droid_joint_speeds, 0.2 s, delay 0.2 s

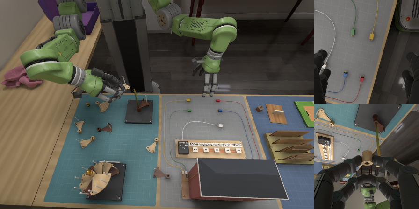R joints -1 -2 70 43 103 -148 -114, 512 -28 256, -13 63 -77, -98 -21 -1, 12, tips 18 -13 147, 18 15 146, -18 6 145, -18 -6 145. L joints 30 -24 68 65 141 137 102, 438 348 139, 13 -16 -98, -99 -1 -13, 126, tips 18 74 147, 18 -74 147, -18 -74 147, -18 74 147. Torso joints 761. Base. Camera 901 72 734, -54 6 -84, 15 99 -3

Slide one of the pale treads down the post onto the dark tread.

[-0.30, -0.02, 0.06, -0.25, -0.12, 0.11, -0.40, 1.00, 0.000, 0.000, 0.000, 0.000, 0.000, 0.000, 0.000, 0.000, 0.000, 0.000, 0.000, 0.000, 0.00, 0.06, -0.14, 0.11, -0.04, 0.05, -0.03, 0.00, 0.000, 0.000, 0.000, 0.000, 0.000, 0.000, 0.000, 0.000, 0.000, 0.000, 0.000, 0.000, 0.006, 0.000, 0.000, 0.00]
